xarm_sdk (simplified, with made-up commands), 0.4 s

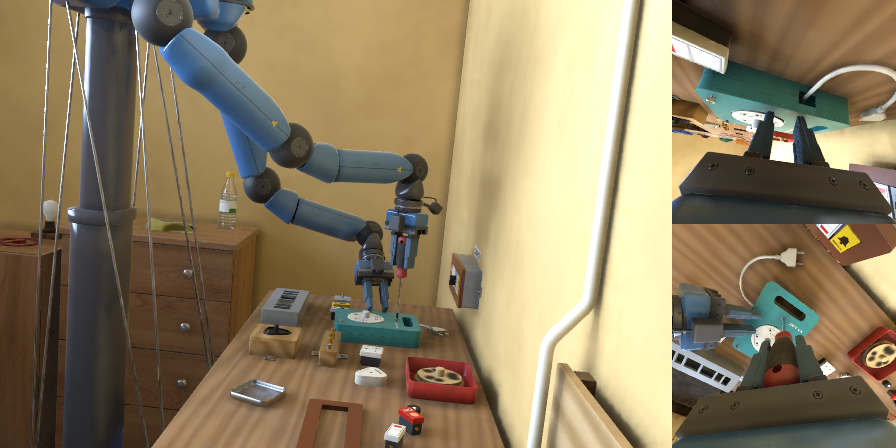R 579 121 189, 0 0 -100, 77 -63 0, 33. L 528 176 60, 20 -68 -70, 96 28 0, 29. Base. Camera 576 -1520 489, -10 99 -14, 99 11 9
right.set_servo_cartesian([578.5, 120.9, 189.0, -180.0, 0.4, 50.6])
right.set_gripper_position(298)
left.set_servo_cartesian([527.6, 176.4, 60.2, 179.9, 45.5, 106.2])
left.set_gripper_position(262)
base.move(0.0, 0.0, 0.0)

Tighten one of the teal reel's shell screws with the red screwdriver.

right.set_servo_cartesian([579.8, 121.7, 190.5, -179.8, 0.8, 101.2])
right.set_gripper_position(0)
left.set_servo_cartesian([527.1, 176.6, 57.9, 179.8, 45.2, 106.2])
base.move(0.0, 0.1, 0.0)
